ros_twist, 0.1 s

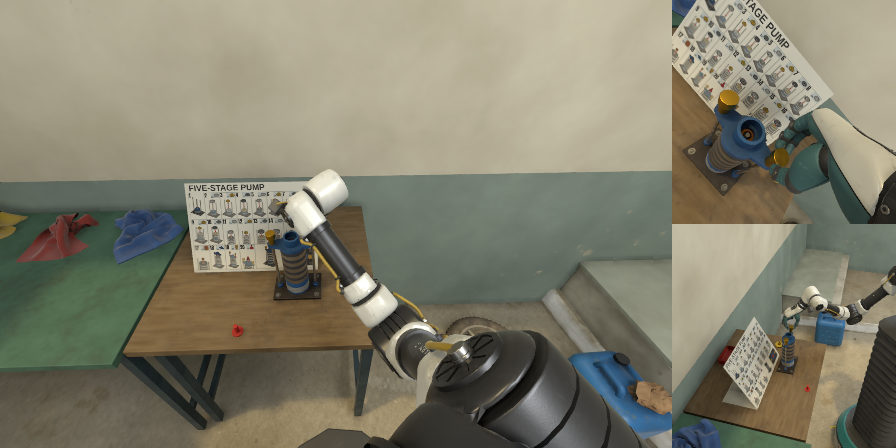R 519 -384 242, 0 -1 -100, 93 -38 0, 20, tips 16 29 124, 23 64 125, 6 63 125, -10 41 58, -21 40 53. Base. Head -42 41. Camera 54 -60 756, 57 -50 -65, -67 -75 0

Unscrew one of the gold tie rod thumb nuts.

twist: {linear: {x: 0.000, y: 0.000, z: 0.000}, angular: {x: 0.00, y: 0.04, z: 1.92}}
gripper: {position: 0.004}
thumb: {thumb_x: 0.000, thumb_y: 0.000, thumb_z: 0.000}
index: {index_x: 0.000, index_y: 0.000, index_z: 0.000}
middle: {middle_x: 0.000, middle_y: 0.000, middle_z: 0.000}
ring: {ring_x: 0.000, ring_y: 0.000, ring_z: 0.000}
little: {little_x: 0.000, little_y: 0.000, little_z: 0.000}
cmd_vel: {linear: {x: 0.000, y: 0.000}, angular: {z: 0.00}}
head: {pan: 0.00, tilt: 0.00}
